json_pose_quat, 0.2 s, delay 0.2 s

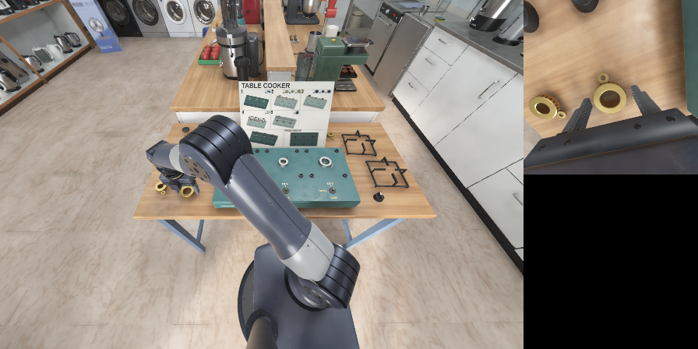R 376 463 23, 0 0 -100, -6 -100 0, 74. Base. Head 0 55. Camera 13 155 655, 57 0 -82, 0 -100 0
{"arm": {"position": [0.376, 0.463, 0.023], "rotation": [0.001, -1.000, 0.030, 0.000], "gripper": 0.074}, "base": [0.000, 0.000, 0.000], "head": [-0.002, 0.959]}

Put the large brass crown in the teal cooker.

{"arm": {"position": [0.376, 0.463, 0.022], "rotation": [0.002, -1.000, 0.029, 0.000], "gripper": 0.034}, "head": [-0.001, 0.957]}
